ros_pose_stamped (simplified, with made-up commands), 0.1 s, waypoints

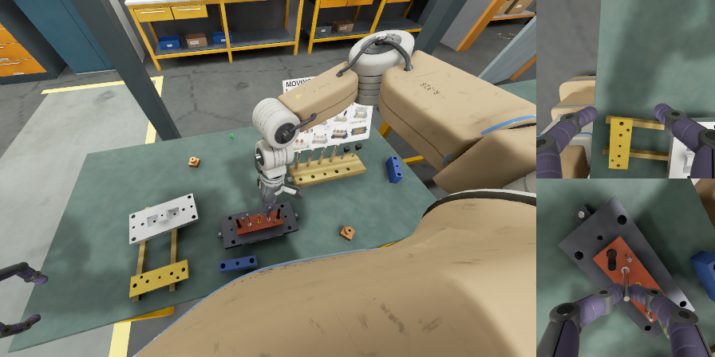R 298 -134 106, -8 7 -99, -64 76 11, 2, tips 0 -9 145, 0 10 146. L 287 419 172, 0 0 -100, 100 0 0, 59, tips 0 38 146, 0 -38 146. Base. Head -24 56. Camera 81 -28 635, 51 -23 -83, -41 -91 0
right_pose: {position: {x: 0.2976, y: -0.1342, z: 0.1064}, orientation: {x: 0.340, y: -0.939, z: -0.047, w: 0.027}}
right_gripper: {position: 0.0018}
right_thumb: {thumb_x: 0.0000, thumb_y: -0.0088, thumb_z: 0.1454}
right_index: {index_x: 0.0000, index_y: 0.0096, index_z: 0.1461}
left_pose: {position: {x: 0.2874, y: 0.4195, z: 0.1717}, orientation: {x: 0.707, y: 0.707, z: -0.001, w: 0.001}}
left_gripper: {position: 0.0592}
left_thumb: {thumb_x: 0.0000, thumb_y: 0.0381, thumb_z: 0.1459}
left_index: {index_x: 0.0000, index_y: -0.0377, index_z: 0.1465}
base: {forward: 0.0000, left: 0.0000, turn_left: 0.000}
head: {pan: -0.426, tilt: 0.976}

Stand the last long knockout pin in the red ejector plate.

right_pose: {position: {x: 0.2925, y: -0.1289, z: 0.1064}, orientation: {x: 0.345, y: -0.939, z: -0.010, w: 0.003}}
right_gripper: {position: 0.0000}
right_thumb: {thumb_x: 0.0000, thumb_y: 0.0021, thumb_z: 0.1403}
right_index: {index_x: 0.0000, index_y: -0.0088, index_z: 0.1371}
left_pose: {position: {x: 0.2876, y: 0.4199, z: 0.1714}, orientation: {x: 0.705, y: 0.709, z: 0.001, w: -0.002}}
left_gripper: {position: 0.0587}
left_thumb: {thumb_x: 0.0000, thumb_y: 0.0388, thumb_z: 0.1460}
left_index: {index_x: 0.0000, index_y: -0.0378, index_z: 0.1464}
